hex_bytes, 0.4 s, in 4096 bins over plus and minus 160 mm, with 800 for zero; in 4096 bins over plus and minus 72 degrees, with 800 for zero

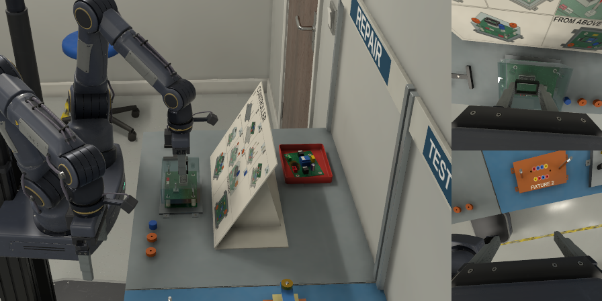R -270 937 1019, 0 100 0, -7 0 -100, 110. L -119 1052 1507, 0 100 0, 5 0 -100, 45. Base. Camera 2002, 0 55 83, 100 0 0

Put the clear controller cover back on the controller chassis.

8008008008008008000007FF805821800800800B16800800800
